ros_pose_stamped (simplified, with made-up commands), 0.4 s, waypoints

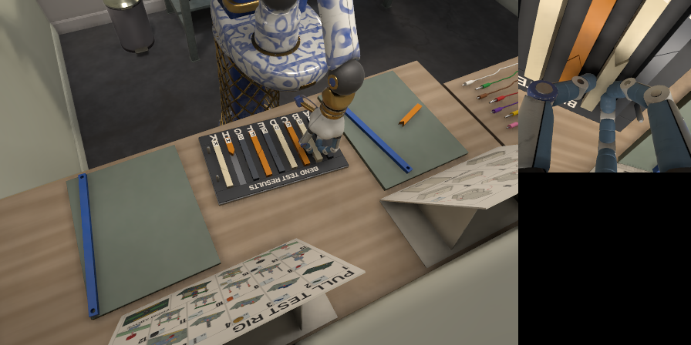R 466 -76 33, 0 -6 -100, 10 99 -6, 9, tips 0 -18 146, 6 8 142, -5 8 142. Base. Camera 839 -447 751, -44 23 -87, 43 90 3
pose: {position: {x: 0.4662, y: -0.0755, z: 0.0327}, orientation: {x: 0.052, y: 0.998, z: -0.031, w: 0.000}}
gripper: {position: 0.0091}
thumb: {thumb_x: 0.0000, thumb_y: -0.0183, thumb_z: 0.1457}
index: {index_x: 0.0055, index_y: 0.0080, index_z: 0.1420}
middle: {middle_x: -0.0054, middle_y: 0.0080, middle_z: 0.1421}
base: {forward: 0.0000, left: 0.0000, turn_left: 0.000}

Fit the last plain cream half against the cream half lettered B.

pose: {position: {x: 0.4662, y: -0.0755, z: 0.0267}, orientation: {x: 0.052, y: 0.998, z: -0.031, w: 0.001}}
gripper: {position: 0.0000}
thumb: {thumb_x: 0.0000, thumb_y: -0.0017, thumb_z: 0.1371}
index: {index_x: -0.0071, index_y: -0.0032, index_z: 0.1323}
middle: {middle_x: 0.0071, middle_y: -0.0031, middle_z: 0.1324}
base: {forward: -0.0002, left: -0.0003, turn_left: 0.000}
